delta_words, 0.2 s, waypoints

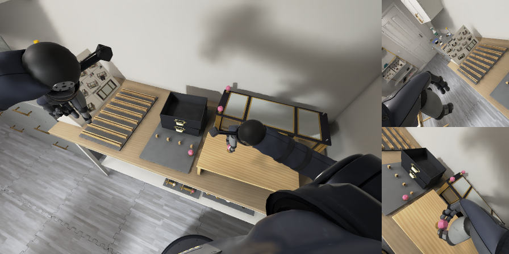R 160 589 363, -1 99 -11, 8 11 99, 20, tips 15 28 124, 24 63 126, 5 63 125, -10 43 56, -22 41 51. L -297 353 315, 0 100 -1, 82 0 -57, 29, tips 15 -25 124, 24 -68 125, 7 -69 125, -10 -40 66, -21 -39 60. Base. Head -25 52. Camera 827, 0 79 62, 100 0 0

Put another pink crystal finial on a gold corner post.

R right 161 up 19 away 58 cw 2 close 15t501515496i499493498m501493498r500499501l500500500 L left 1 near 1 tipaway 0 open 1t500500500i500500500m500500500r500501499l500500500 B500500500
